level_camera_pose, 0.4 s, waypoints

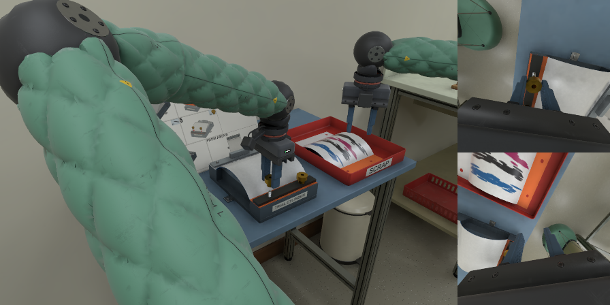R 346 411 854, 0 100 -1, 95 -1 -31, 41. L 96 487 727, 0 100 -1, -51 1 86, 28. Base. Camera 597, -1 49 87, 100 2 0
R586603463500600499595499469041 L524622432500600499449501586028 B500500500

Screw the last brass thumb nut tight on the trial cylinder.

R587603463 L524627432500600500449500586015
